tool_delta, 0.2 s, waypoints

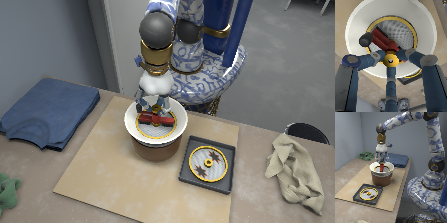R -15 503 442, -1 100 0, 99 1 11, 23, tips 0 -20 146, 17 9 145, -17 9 146. Base. Camera 1507, 3 76 65, 100 -4 0

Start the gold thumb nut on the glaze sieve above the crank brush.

R500500501499500558486t500515493i485488490m516487490 B500500500
